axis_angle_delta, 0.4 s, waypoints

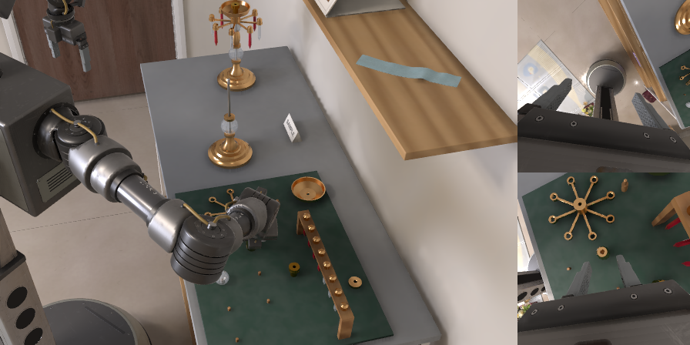R 326 -520 86, 39 32 -87, 63 -78 0, 46. L 367 120 365, 0 0 -100, 0 -100 0, 110. Base. Camera -570 -1138 1312, 61 41 -68, 57 -82 1

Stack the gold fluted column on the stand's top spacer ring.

right position: 2.2 1.8 -5.0; rotation: -0.06 0.70 -0.71 0.1
left position: 0.1 0.0 0.0
base: 0.0 0.0 0.0
